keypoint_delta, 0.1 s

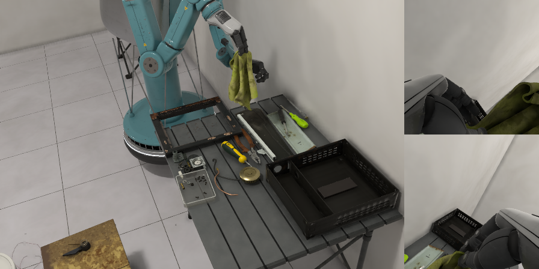R 67 592 1154, 33 94 0, 44 -15 -89, 0, tips 16 40 125, 22 53 126, 3 48 126. L 100 727 1209, -14 -3 -99, -99 0 14, 22, tips 15 -29 123, 21 -64 125, 4 -68 124. Camera 906, -6 62 78, 100 10 0

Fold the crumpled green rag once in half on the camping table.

R500500500498500504502499496t503539478i497473486m502487492 L501500488510500498494500501t501492498i500505498m500504499
